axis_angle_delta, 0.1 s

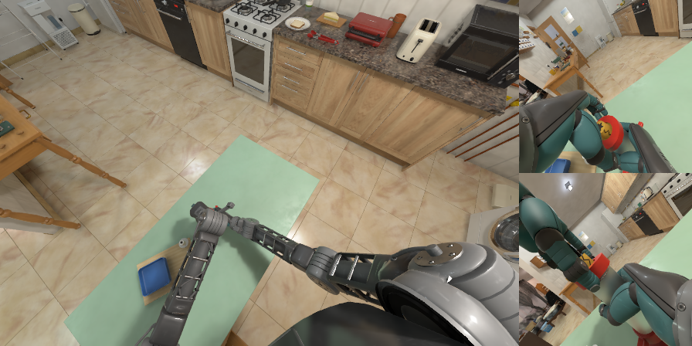R 479 112 920, 19 96 -20, 98 -19 0, 0, tips 15 41 121, 21 58 121, 4 49 123, -12 57 119. L 475 74 989, -1 2 -100, -91 -40 0, 72, tips 14 -4 124, 24 -92 125, 6 -90 125, -10 -42 59. Base. Camera 214 -32 1740, 38 -23 -90, -51 -86 0

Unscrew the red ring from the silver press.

right position: 0.0 0.0 0.0; rotation: -0.91 0.36 -0.22 0.4; thumb: 0.2 2.2 -0.9; index: 0.0 -0.8 -0.2; middle: 0.1 -0.6 -0.3; ring: 0.0 -0.3 -0.1
left position: 0.1 0.1 0.1; rotation: -0.01 0.00 -1.00 26.9; gripper: 7.0; thumb: 0.0 0.0 0.1; index: 0.0 0.4 0.0; middle: 0.0 0.2 0.0; ring: 0.0 0.2 0.5
base: 0.0 0.0 0.0
